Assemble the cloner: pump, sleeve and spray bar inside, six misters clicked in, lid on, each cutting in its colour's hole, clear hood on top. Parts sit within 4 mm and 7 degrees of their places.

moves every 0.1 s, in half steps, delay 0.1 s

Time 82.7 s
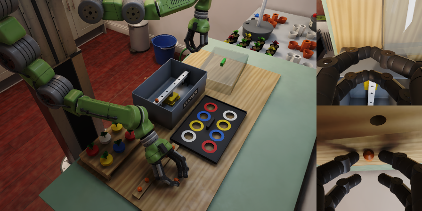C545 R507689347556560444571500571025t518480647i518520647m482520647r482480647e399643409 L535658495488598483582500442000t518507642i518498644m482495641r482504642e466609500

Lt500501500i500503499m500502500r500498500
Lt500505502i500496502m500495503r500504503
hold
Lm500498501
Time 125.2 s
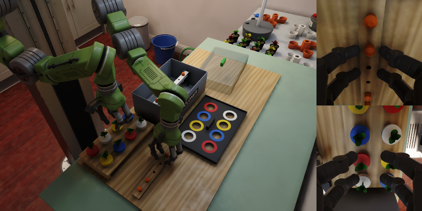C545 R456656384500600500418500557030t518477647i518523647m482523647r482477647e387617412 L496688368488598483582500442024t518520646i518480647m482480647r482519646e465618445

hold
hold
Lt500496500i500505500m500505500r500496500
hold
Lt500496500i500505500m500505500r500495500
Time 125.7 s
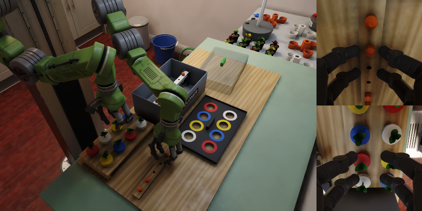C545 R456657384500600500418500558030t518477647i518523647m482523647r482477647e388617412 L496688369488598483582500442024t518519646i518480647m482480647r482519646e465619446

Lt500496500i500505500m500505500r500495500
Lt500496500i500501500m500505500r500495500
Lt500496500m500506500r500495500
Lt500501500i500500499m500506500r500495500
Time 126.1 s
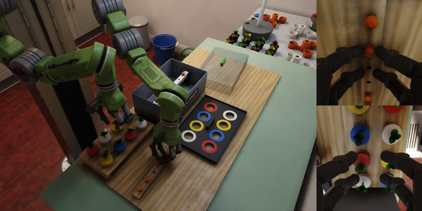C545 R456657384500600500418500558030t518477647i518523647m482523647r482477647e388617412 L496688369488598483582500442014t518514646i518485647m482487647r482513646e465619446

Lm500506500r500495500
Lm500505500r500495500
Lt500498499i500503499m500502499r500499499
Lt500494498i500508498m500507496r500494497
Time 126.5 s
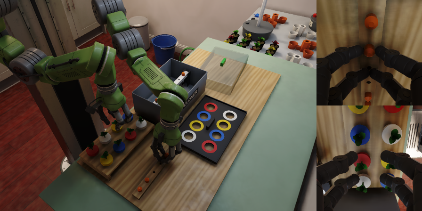C545 R456657384500600500418500558030t518477647i518523647m482523647r482477647e388617412 L496688369488598483582500442015t518515647i518484647m482493647r482508647e465619446

hold
hold
hold
L501484504
L500458508
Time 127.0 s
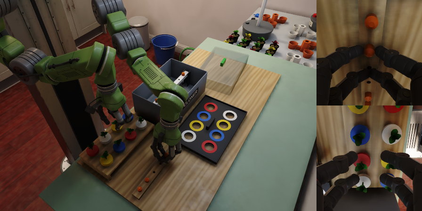C545 R456657384500600500418500558030t518477647i518523647m482523647r482477647e388617412 L496688369488598483582500442014t518514647i518485647m482495646r482507646e465619446

L504436527
L509426555i500505498m500505498r500495498
R507498516 L512424577i500506498r500494498
R522500534 L514426584
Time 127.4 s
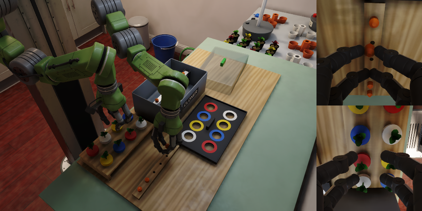C545 R456657384500600500418500558030t518477647i518523647m482523647r482477647e388617412 L498677374489598482582499443011t518513646i518486647m482495646r482507646e463620451

R540504553 L515428585
R554508568 L516430587
R563508578 L516442592
R565508582e548498510 L516458598e498496527
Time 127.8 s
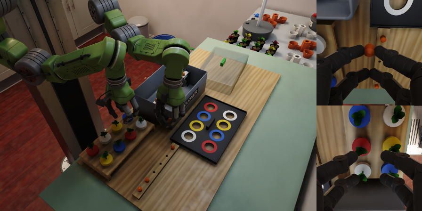C545 R463658394500600500418500558030t518477647i518523647m482523647r482477647e392618413 L501662391489598482582499443011t518513646i518486647m482495646r482507646e462621462

R563506584 L517480605
R562508582 L517498608
R562510579 L517512611
R562512579 L519516609
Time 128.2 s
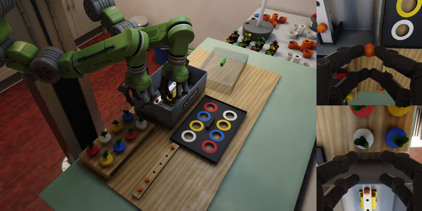C545 R475659409499600500418499558030t518477647i518523647m482523647r482477647e403618415 L504656409489598482582499443011t518513646i518486647m482495646r482507646e459622473

R560522578 L519518609
R556538571 L519518609
R540554553 L519518609
R521562530 L517518608
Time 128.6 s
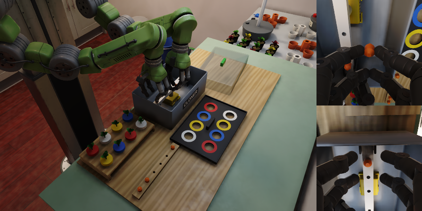C545 R488663425499600500418499558030t518477647i518523647m482523647r482477647e415620420 L508659432488598482582499443011t518513646i518486647m482495646r482507646e454623485

R505554509 L515518599
R499532499 L511518584
R497512497 L507518557
L502514526i500505498m500505498r500496498
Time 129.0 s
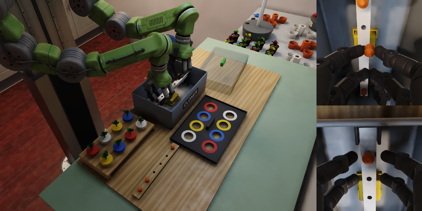C545 R493675431499600500418500557030t518477647i518523647m482523647r482477647e417624422 L512664455488598482582499443011t518513646i518486647m482495646r482507646e450623492

L498508507i500504498m500504498
L499502501
Lt500497499
hold
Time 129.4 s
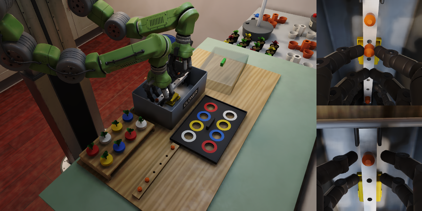C545 R493676431500600500418500558030t518477647i518523647m482523647r482477647e417624421 L513666459488598483582500442011t518513646i518486646m482494646r482507646e449624492

hold
hold
hold
R496498496 L496500496
hold
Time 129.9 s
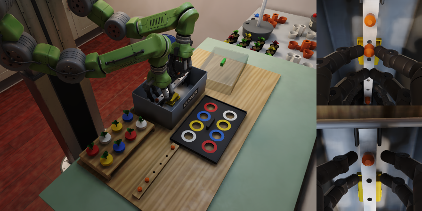C545 R493676431500600500418500558030t518477647i518523647m482523647r482477647e417624421 L513666459488598483582500442012t518513646i518486646m482494646r482507646e449624492

hold
hold
R497500500t500503500i500497500m500497500r500503500 L497500500t500496499i500505499m500505498r500495498
R496502498t500505500i500495500m500495500r500505500 L499502501500500503500t500494498i500508498m500508497r500493497
Rt500505500i500495500m500495500r500505500 L499504501i500508497m500508496
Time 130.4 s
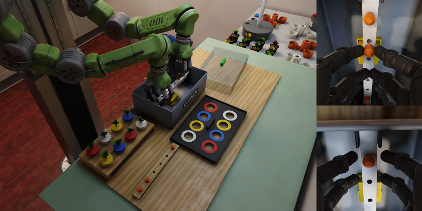C545 R493676430500600500418500558029t518478647i518523647m482522647r482478647e417624421 L513666458488598483582500442012t518513646i518486646m482494646r482507646e449624492

Rt500505500i500495500m500495500r500505500 L497504500t500494498i500509497r500492497
Rt500505500i500495500m500495500r500505500
Rt500501500i500495500m500495500r500505500
Rt500503499i500496499m500495499r500504499 Le493480501
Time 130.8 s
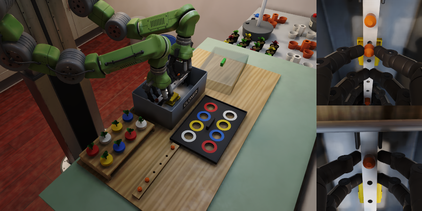C545 R493676430500600500418500558018t518484647i518518647m482517647r482483647e417625421 L513667459487598483582501442011t518512646i518486646m482495646r482507646e450624492

Rt500508496i500489495m500488495r500511495e501502499 Le496480501
Rt500514494i500482492m500482492r500518492
Rt500514494i500480491m500480491r500520491
hold
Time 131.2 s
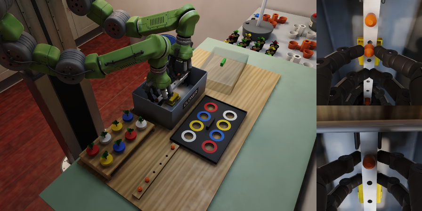C545 R492676430500600500418500558016t518485646i518516646m482516647r482484646e417625421 L513667459487598483582501442011t518512646i518486647m482495646r482507646e449622492

Ri500481492 L497500500
L499502499
L499506499
L496508498
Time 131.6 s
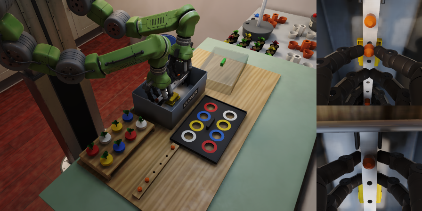C545 R493676430500600500418500558015t518485646i518516646m482515647r482485646e417625421 L513668459487598483582501442011t518512646i518486647m482495646r482507646e449622492

L497508500
R497500500 L497508500
R497502500 L497506500
L497506500t500493497i500510496m500509496r500491496
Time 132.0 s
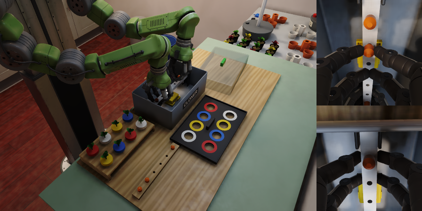C545 R493676430500600500418500558015t518485646i518516646m482515647r482485646e417625421 L513669458487598483582501442011t518512646i518486646m482495646r482507646e449623492

Lt500492497i500512496m500511495r500489495
Lt500491496i500514495m500513494r500487494
Lt500489496i500515494m500515493r500486493
Lt500488495i500517493m500517492r500484492
Lt500491496i500514495m500513494r500487494
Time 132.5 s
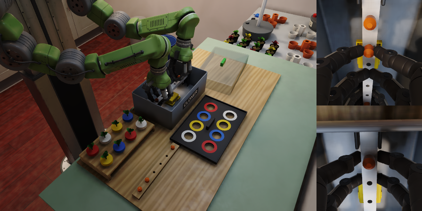C545 R493676430500600500418500558015t518485646i518516646m482515646r482485646e417625421 L513670458487598483582501442009t518511646i518486646m482495646r482506646e449623492

L496502498t500497499i500505498m500504498r500495498
L496500498t500501500i500499500m500499500r500501500
Lt500502500i500499500m500499500r500501500
L496500501t500502500i500498500m500498500r500502500
Lt500502500i500498500m500498500r500502500
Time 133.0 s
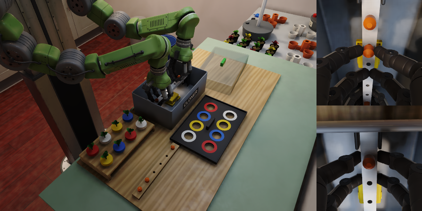C545 R493676430500600500418500558015t518485646i518516646m482515646r482485646e417625421 L513670458487598483582501442013t518513646i518484646m482493646r482508646e449623492

R497498500 Lt500506500i500495500m500493500r500507500
Li500496500m500489500r500509500
Lt500503500i500499500r500508500
hold
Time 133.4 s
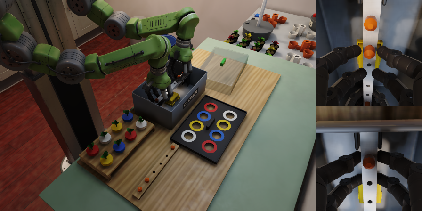C545 R493676430500600500418500558015t518485646i518516646m482515646r482485646e417625421 L513670459487598483582501442021t518518646i518481646m482489646r482512646e449623493

L496496498
L493492496500500497500
Lr500501500
hold
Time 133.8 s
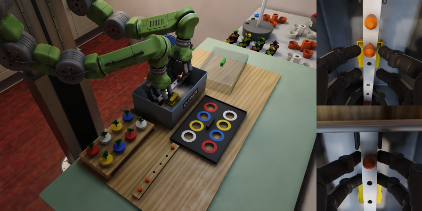C545 R493676430500600500418500558015t518485646i518516646m482515646r482485646e417625421 L513669458487598483582500442022t518519646i518481646m482482646r482518646e448623493

hold
Lt500498500i500502500m500502500r500498500
Lt500496500i500504500m500505500r500496500
Lt500496500i500504500r500496500
Lt500496500i500504500m500505500r500496500
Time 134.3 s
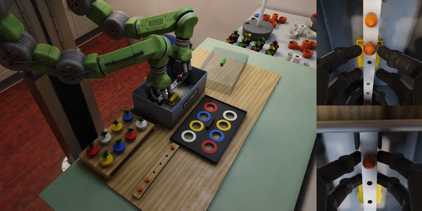C545 R493676430500600500418500558015t518485646i518516646m482515646r482485646e417625421 L512669458488598483582500442020t518518646i518482646m482482646r482518646e448623493

Lt500496500i500505500m500505500r500496500
Lt500496500m500505500r500496500
Lt500501500i500499500m500505500r500496500
Li500499500m500505500r500496500
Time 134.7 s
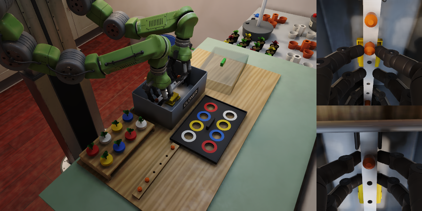C545 R493676430500600500418500558015t518485646i518516646m482515647r482485646e417625421 L512669458488598483582500442012t518514647i518486647m482489647r482512646e448623493

Lm500505500r500496500
Lr500495500
Lr500495500
Lt500497499i500506498m500504498r500496498
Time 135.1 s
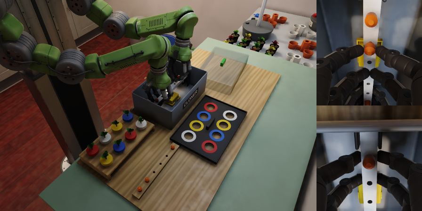C545 R493676430500600500418500558015t518485646i518516646m482515646r482485646e417625421 L512669458488598483582500442015t518515647i518485647m482494647r482508647e448623493

Lt500493498i500511496m500510495r500492496
Lt501500500i500501499m500502499r500499499
Lt500497499i500504499m500506498r500494498
Lt500493497i500510496m500511495r500488495
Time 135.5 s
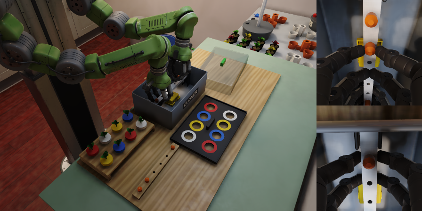C545 R493676430500600500418500558015t518485646i518516646m482515646r482485646e417625421 L512669458488598483582500442011t518514646i518487646m482495646r482507646e448623493

hold
hold
R499500499t500523489i500468483m500468482r500532482 L499502499t500485493i500522489m500523486r500477487
Rt500534478i500454467m500454465r500546466 L501506499t500472484i500538475m500539471r500461472
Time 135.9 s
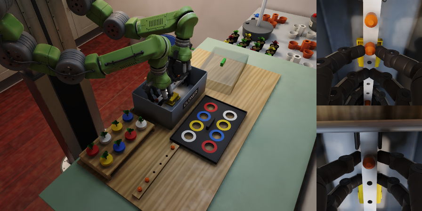C545 R493676430500600500418500558015t518485646i518516646m482515646r482485646e417625421 L512669458488598483582500442011t518514646i518487646m482495647r482506646e448623493

R499502499t500537476i500451463m500451461r500549462 L501508499t500464475i500548461m500548455r500452456
Rt500536476i500451462m500451461 L499506499t500465476
R499504499 L497508500
L497508500
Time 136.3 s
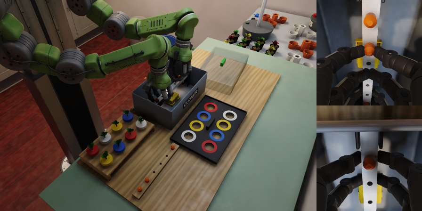C545 R493676430500600500418500557013t518486645i518515646m482515646r482486645e417625421 L513670458488598483582500443008t518511645i518488645m482496646r482505646e449624492

L497510500t500467478
R497506500 L497510500
L497510500
hold
